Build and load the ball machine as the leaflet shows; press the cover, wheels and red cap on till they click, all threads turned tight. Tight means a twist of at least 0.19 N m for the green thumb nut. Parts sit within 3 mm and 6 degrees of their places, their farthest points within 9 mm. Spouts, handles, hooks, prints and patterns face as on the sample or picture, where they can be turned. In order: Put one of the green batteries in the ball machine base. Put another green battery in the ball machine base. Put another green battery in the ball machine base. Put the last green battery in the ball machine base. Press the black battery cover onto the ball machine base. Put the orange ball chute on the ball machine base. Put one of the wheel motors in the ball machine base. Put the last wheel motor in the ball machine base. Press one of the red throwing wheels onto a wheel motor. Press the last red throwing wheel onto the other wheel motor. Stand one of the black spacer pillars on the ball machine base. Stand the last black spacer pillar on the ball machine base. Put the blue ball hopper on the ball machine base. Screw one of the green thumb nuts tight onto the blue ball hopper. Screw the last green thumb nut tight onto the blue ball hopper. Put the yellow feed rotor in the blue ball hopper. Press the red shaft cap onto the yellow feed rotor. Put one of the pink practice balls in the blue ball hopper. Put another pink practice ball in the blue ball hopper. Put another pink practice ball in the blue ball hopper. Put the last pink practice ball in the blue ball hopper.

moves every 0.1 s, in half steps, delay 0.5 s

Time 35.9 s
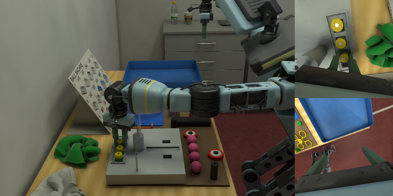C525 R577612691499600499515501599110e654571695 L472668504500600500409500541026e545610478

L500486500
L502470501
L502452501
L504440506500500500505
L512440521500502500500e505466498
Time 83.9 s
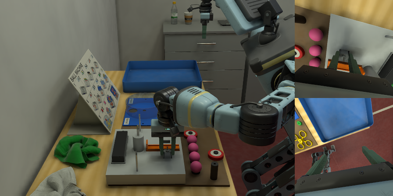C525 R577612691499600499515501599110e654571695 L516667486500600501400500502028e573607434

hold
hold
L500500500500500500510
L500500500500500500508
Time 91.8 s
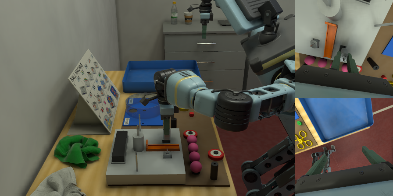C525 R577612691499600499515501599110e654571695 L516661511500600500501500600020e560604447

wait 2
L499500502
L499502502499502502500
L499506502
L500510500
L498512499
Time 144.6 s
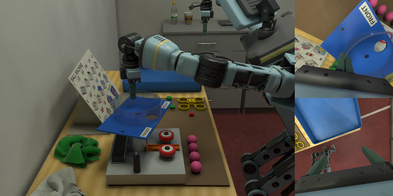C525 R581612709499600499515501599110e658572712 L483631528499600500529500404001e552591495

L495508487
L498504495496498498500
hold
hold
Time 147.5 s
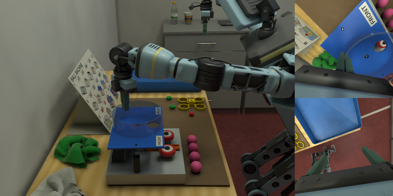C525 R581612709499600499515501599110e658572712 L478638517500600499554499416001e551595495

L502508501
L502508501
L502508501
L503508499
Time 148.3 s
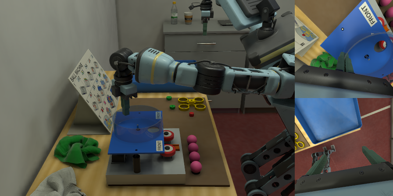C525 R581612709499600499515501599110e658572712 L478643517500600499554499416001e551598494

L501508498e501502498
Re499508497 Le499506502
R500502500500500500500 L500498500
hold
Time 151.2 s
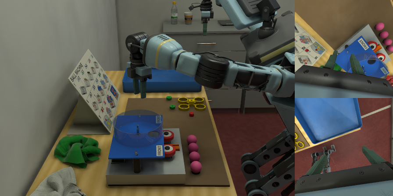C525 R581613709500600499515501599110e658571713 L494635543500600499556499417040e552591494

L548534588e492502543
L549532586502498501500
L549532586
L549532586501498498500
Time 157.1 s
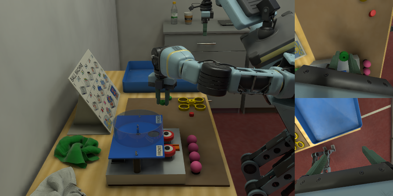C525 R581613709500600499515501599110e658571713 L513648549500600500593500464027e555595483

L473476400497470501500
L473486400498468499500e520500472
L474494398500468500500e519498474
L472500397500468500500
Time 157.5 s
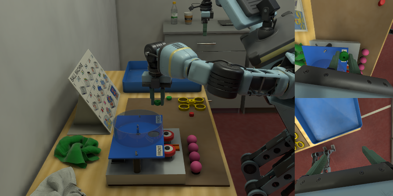C525 R581613709500600499515501599110e658571713 L507638528500600500599500486027e561592473

L472500397499468502500
L472502397499468502500
L472502397500468500500
L473506400498468499500e498500504
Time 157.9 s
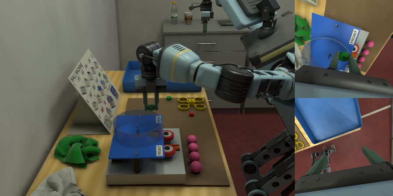C525 R581613709500600499515501599110e658571713 L500635507500600500599500510027e566592467

L476514408497470501500
L480520426499476502500
L485526448500484500500
L490522471500492500500
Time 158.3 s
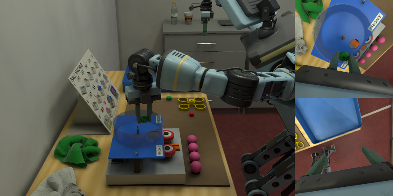C525 R581613709500600499515501599110e658571713 L494635484500600500594500534027e567594464

L495514487497496501500
L499506497
L500502500500500500500
hold
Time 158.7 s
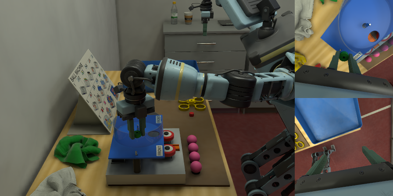C525 R581613709500600499515501599110e658571713 L489639468500600500586500551027e565596465

hold
hold
hold
L500502500
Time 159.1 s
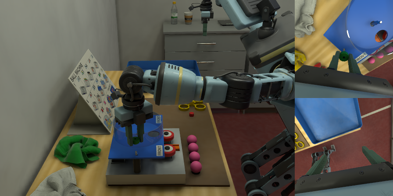C525 R581613709500600499515501599110e658571713 L489641466500600499585501552027e565597465

L500506500
L500510500
L500512500
L500512500
L502512501
L502512501
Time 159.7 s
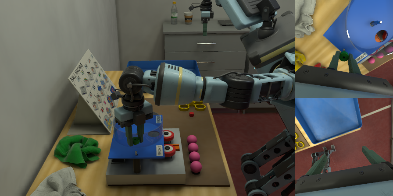C525 R581613709500600499515501599110e658571713 L488642466500600499585500552027e565597465

L500512500
L500510500
L500510500
L500512500
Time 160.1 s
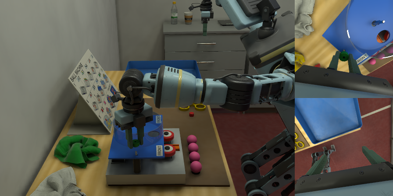C525 R581613709500600499515501599110e658571713 L489644466500600499585500552027e565598465

L500510500
L500510500
L500508500
L500508500
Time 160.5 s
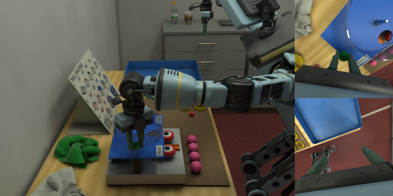C525 R581613709500600499515501599110e658571713 L489647466500600499585500552027e566599464

L500508500
L500510500
L500508500
L500508500
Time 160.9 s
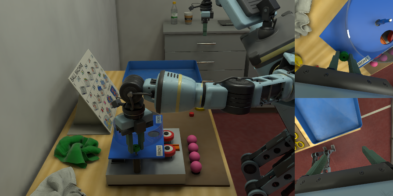C525 R581613709500600499515501599110e658571713 L489649466500600499585500552027e566600464

hold
hold
hold
L499500502500546500500
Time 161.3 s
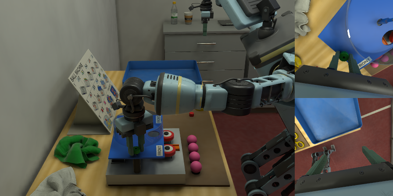C525 R581613709500600499515501599110e658571713 L489651466500600499585500552027e566601463

L499500502500592500500e499496502
L499500502500608500500
L499500502500610500500
L500500500500610500500
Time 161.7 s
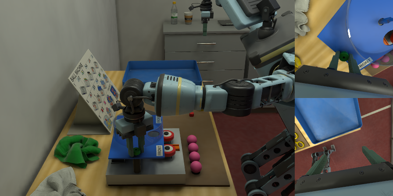C525 R581613709500600499515501599110e658571713 L489651466500600499585500552027e566601463

L500500500500610500500e503498499
L500500500500610500500
L499500502500610500500
L499500502500610500500
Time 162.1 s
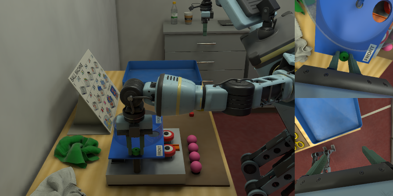C525 R581613709500600499515501599110e658571713 L489652466500600499598500481027e566601463

L500500500500610500500e500500500
L500500500500610500500
L500500500500610500500
L500500500500610500500e499496502
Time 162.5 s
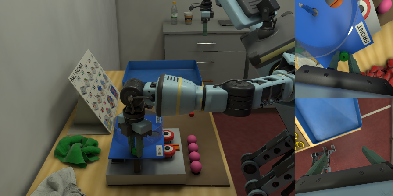C525 R581613709500600499515501599110e658571713 L489652466500600499552499415027e566602463

L500500500498610499500
L500500500498610499500
L500500500500612500500
L500500500500610500500
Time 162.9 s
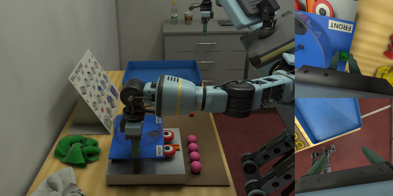C525 R581613709500600499515501599110e658571713 L489652466499600500473499404027e566603463

L500500500498610499500e501498503
L500500500500610500500
L500498500500610500500
L500498500498610499500
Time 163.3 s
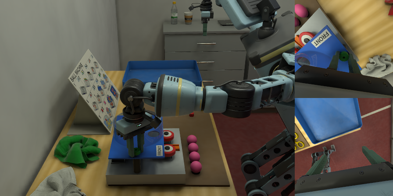C525 R581613709500600499515501599110e658571713 L489652466500600500411500455027e566603463

Re501500498 L500498500500610500500e499496502
L500498500500610500500
L500498500500604500510
L500498500500568500507
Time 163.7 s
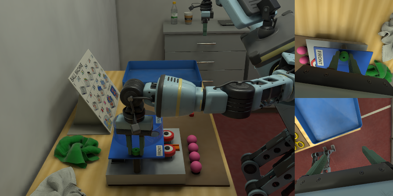C525 R581613709500600499515501599110e658571713 L489652466500600500406500535027e566603463

L500498500500522500500
L500500500500462500500
Re500502500 L498502499500414500500e500494500
L500502500500392500500
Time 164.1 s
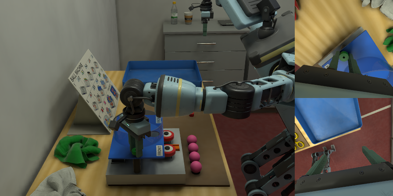C525 R581613709500600499515501599110e658571712 L489652466500600500460500592027e566603463

L500498500500388500500
L500500500500388500500
Re500500500 L500502500500390500500e500496500
L500502500500390500500
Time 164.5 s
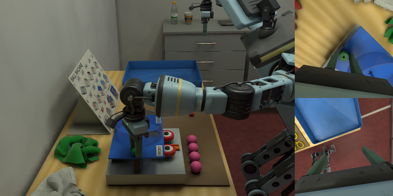C525 R581613709500600499515501599110e658571712 L489652466500600500443500582034e566603463

L500498500500388500500
L500500500500388500500
L500500500500388500500e501494503
L500500500500388500500
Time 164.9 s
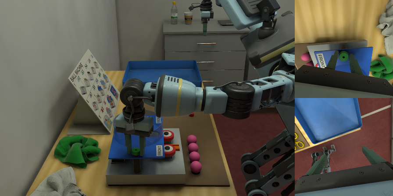C525 R581613709500600499515501599110e658571712 L489652466500600500401500513034e566603463

L500498500500390500500
L500500500500390500500
Re500502500 L500500500500388500500e500496500
L500502500500388500500
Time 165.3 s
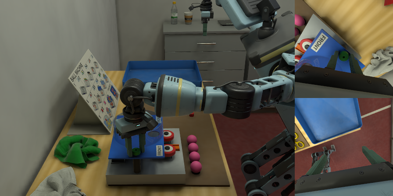C525 R581613709500600499515501599110e658571712 L489652466500600499424499435034e566602463

L500500500500388500500
Re500500500 L500500500500390500500e501496498
L500500500499390502500
L500498500499390502500
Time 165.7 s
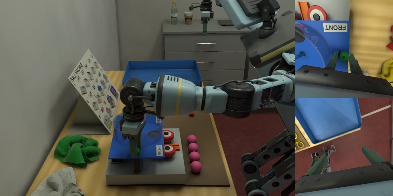C525 R581613709500600499515501599110e658571713 L489652466500600499497499400034e566602463

L500500500502388501500e502494501
L500502500502388501500
L500500500500388500500
L500500500500388500500
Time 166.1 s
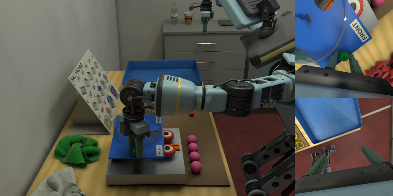C525 R581613709500600499515501599110e658571713 L489651466500600499572499430034e566601463

L500500500500388500500
L500500500500390500500e499496502
L500500500500398500500
L500498500499436502500
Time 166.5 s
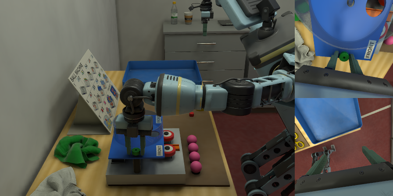C525 R581613709500600499515501599110e658571713 L489652466500600499600500506034e566601463

L500500500500476500500
L500500500
L500500500500500500486
hold
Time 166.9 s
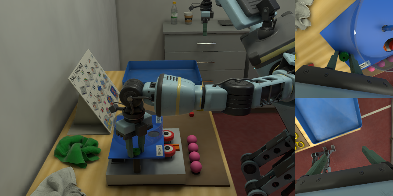C525 R581612709500600499515501599110e658571713 L488651466500600499564500577034e566601464

L500500500
hold
hold
L500500500500500500490
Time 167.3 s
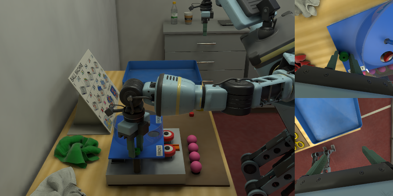C525 R581613709500600499515501599110e658571713 L489652466500600499555500583028e566601463

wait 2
L500500500500546500500
L500500500500592500500e503500499
L500500500500610500500
L500500500500610500500
L500500500500610500500e503498499
L500500500500610500500
L500500500500612500500
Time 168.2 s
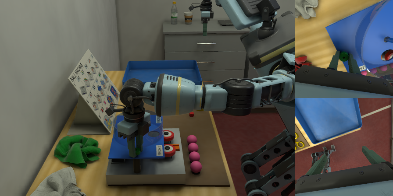C525 R581613709500600499515501599110e658571713 L489652466500600499573500568027e566601463

L500500500500612500500
L500500500500612500500e497498501
L500498500500610500500
L498498499498610499500
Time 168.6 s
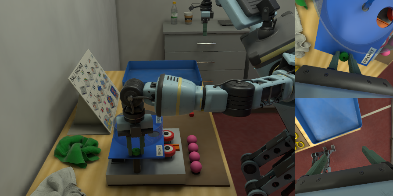C525 R581612709500600499515501599110e658571713 L489652466500600499600500492027e566601463

L498498499498610499500
L498498499500612500500e501498503
L500498500500612500500
L500498500500610500500
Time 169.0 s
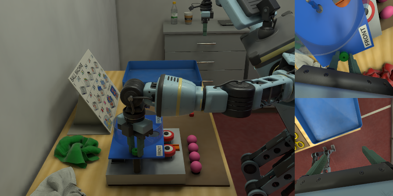C525 R581612709500600499515501599110e658571713 L489652466500600499561500421027e566602463

L500498500500610500500
Re500500500 L499498502500610500500e499496502
L499498502500610500500
L499498502500612500500
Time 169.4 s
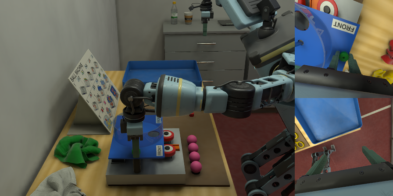C525 R581613709500600499515501599110e658571713 L489652466500600500483500401027e566602463

L500498500500612500500
L500498500500610500500e501498503
L500498500500610500500
L499498502500610500500
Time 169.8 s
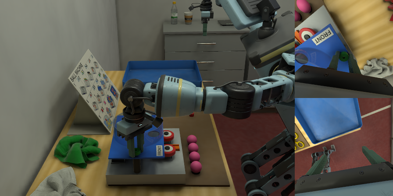C525 R581613709500600499515501599110e658571713 L489652466500600500416500445027e566602463

L499498502500610500500
L500498500500612500500e501496498
L500498500500604500510
L500498500500568500507
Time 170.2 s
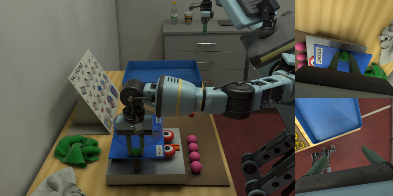C525 R581612709500600499515501599110e658571713 L489652466500600500403500525027e566603463

L502500501500522500500
L500500500500462500500
L500500500500412500500
Re501500498 L500502500500392500500e500496500
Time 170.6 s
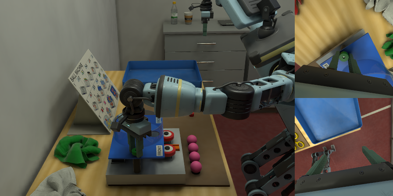C525 R581612709500600499515501599110e658571713 L489652466500600500453500588029e566603463

L500502500500390500500
L500498500500388500500
L500498500500388500500
Re501500498 L501500498500388500500e500494500
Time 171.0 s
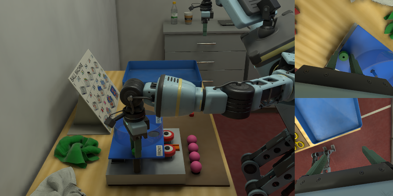C525 R581613709500600499515501599110e658571713 L489651466500600500451500587034e566603463

L500500500500390500500
L500500500500390500500
L500500500500390500500
Re498500499 L500500500500388500500e500494500
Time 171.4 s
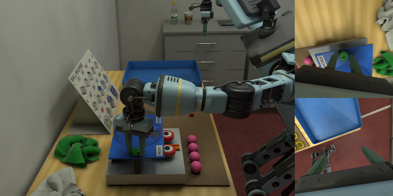C525 R581613709500600499515501599110e658571713 L489651466500600500403500523034e566603463

L500500500500388500500
L500500500500388500500
L500500500500388500500
L500500500500390500500e502496501
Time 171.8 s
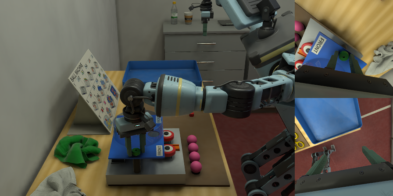C525 R581613709500600499515501599110e658571712 L489652466500600500417499444034e566603463

L500500500500390500500
L500500500500390500500
Re501502498 L500502500500388500500e501498498
L500500500499388502500
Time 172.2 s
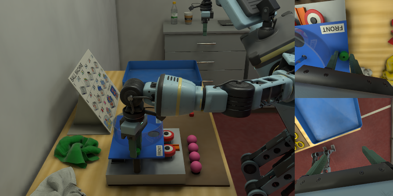C525 R581613709500600499515501599110e658571712 L489652466500600499486499401034e566602463

L500498500499390502500
L500498500502390501500e500498500
Re498506504 L500502500502388501500
L500500500500388500500
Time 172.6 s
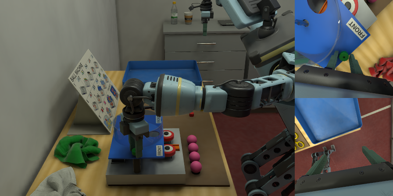C525 R581613709500600499515501599110e658570712 L489652466500600499564499423034e566602463

L500500500500388500500e499496502
L500500500500390500500
L500500500500398500500
L500500500500436500500
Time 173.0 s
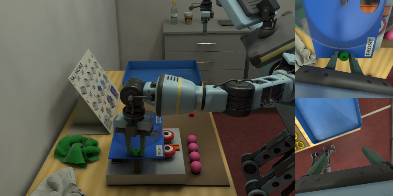C525 R581612709500600499515501599110e658571712 L489651466500600499600500495034e566601463

L500500500500476500500
hold
L500500500500500500486
hold
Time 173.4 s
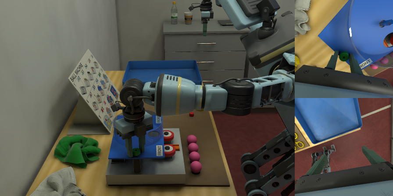C525 R581613709500600499515501599110e658571713 L489652466500600499571500570034e566601463

hold
hold
L500500500
L500500500500500500493
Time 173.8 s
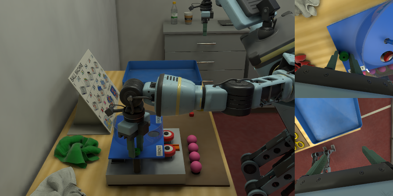C525 R581613709500600499515501599110e658571713 L489652466500600499556500583034e566601463

L500500500500500500504
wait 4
L500500500500546500500e499492502
L500500500500592500500
L500500500500610500500
L500500500500610500500
L500500500500610500500
L500500500500610500500e497498501
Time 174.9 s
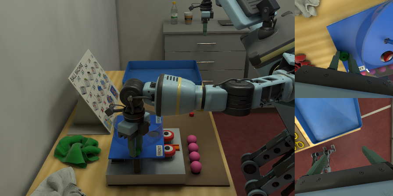C525 R581613709500600499515501599110e658571713 L489652466500600500559500581026e566601463

L500500500500610500500
L500500500500612500500
L500500500500612500500
L500500500500610500500e500500500
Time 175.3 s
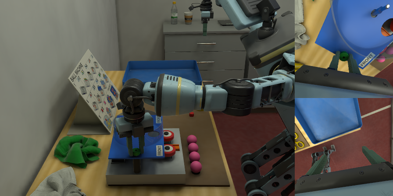C525 R581613709500600499515501599110e658571713 L489652466500600499599500513026e566602463

L500500500500610500500
L500500500500610500500
L500500500500610500500e499496502
L500500500500612500500
